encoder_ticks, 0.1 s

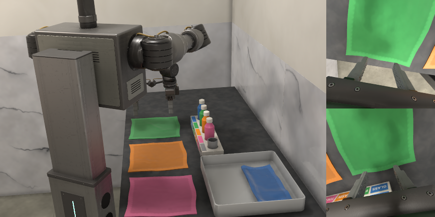R joints 88 4 -118 76 -62 4 48, 550 -73 102, 0 0 -100, 90 43 0, 61. L joints 87 9 -115 96 -65 -6 112, 474 85 101, 0 0 -100, -90 -44 0, 61. Torso joints 836. Base. Camera -1106 -862 855, 83 42 -38, 43 -90 -5
3048,2093,711,2914,1337,2097,2594,61,3037,2153,740,3143,1306,1983,3326,61,836,0,0,2048

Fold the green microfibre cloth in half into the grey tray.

3012,2086,693,2880,1365,2080,2575,61,3006,2140,713,3104,1339,1967,3298,61,835,0,0,2048
